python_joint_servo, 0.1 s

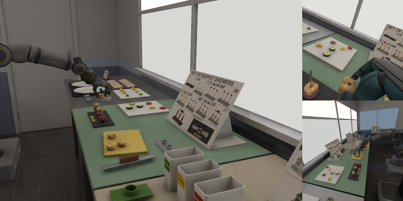R joints -14 17 -2 91 24 31 5, 572 180 157, 0 42 -91, 100 0 0, 15, tips 13 20 104, 12 58 105, 5 37 58. Torso joints 487. Base. Camera 367 -1153 473, 32 91 -25, 94 -34 -1
arm.servo_j([-0.240, 0.300, -0.028, 1.593, 0.411, 0.543, 0.088])
arm.gripper.move(0.015)
arm.move_thumb(0.013, 0.020, 0.104)
arm.move_index(0.012, 0.058, 0.105)
arm.move_middle(0.005, 0.037, 0.058)
torso.move(0.487)
base.move(0.000, 0.000, 0.000)

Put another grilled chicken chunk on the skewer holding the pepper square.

arm.servo_j([-0.257, 0.311, -0.028, 1.594, 0.400, 0.525, 0.108])
arm.gripper.move(0.000)
arm.move_thumb(0.013, 0.025, 0.104)
arm.move_index(0.013, 0.054, 0.104)
arm.move_middle(0.005, 0.037, 0.059)
